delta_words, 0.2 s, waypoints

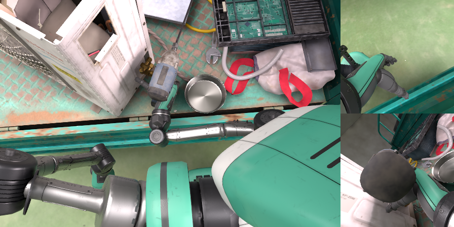R -93 811 386, -55 -3 83, 83 1 55, 72, tips 15 -12 123, 14 106 123, 6 43 77, -9 38 75, -22 37 72. L -310 991 80, -32 87 38, 0 -40 91, 96, tips 15 12 123, 21 -106 124, 4 -106 125, -13 -107 122, -28 -104 102. Camera 1632, -5 96 28, 100 5 0

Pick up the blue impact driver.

R right 0 tipnear 1 tipright 1 close 1t500500500i500498501m500501494r500503487l501503482 L right 1 down 1 near 1 tipaway 0
